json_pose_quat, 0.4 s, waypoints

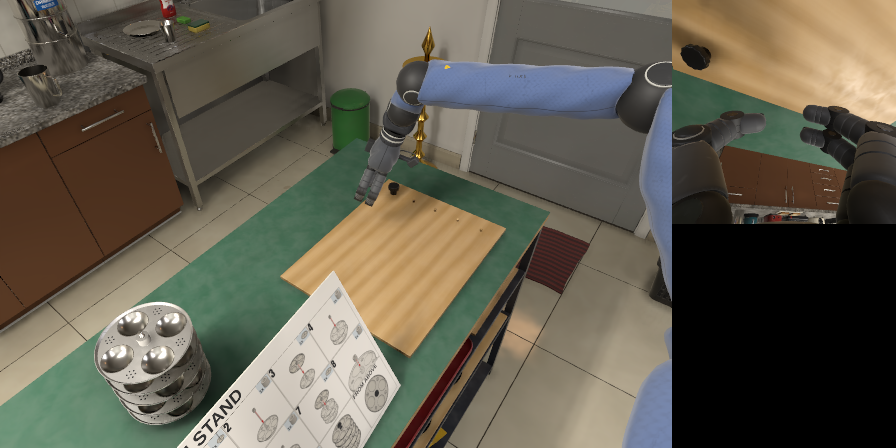R 942 -370 106, 23 21 -95, -61 80 3, 42, tips 0 -33 159, 15 31 161, -15 31 160. Base. Camera 175 240 894, 62 -40 -68, -58 -81 -4
{"arm": {"position": [0.942, -0.370, 0.106], "rotation": [0.146, -0.313, 0.936, 0.065], "gripper": 0.042, "thumb": [0.000, -0.033, 0.159], "index": [0.015, 0.031, 0.161], "middle": [-0.015, 0.031, 0.160]}, "base": [0.000, 0.000, 0.000]}

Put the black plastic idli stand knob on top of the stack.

{"arm": {"position": [0.984, -0.500, 0.057], "rotation": [0.085, -0.281, 0.955, 0.028], "thumb": [0.000, -0.032, 0.159], "index": [0.015, 0.031, 0.160]}}
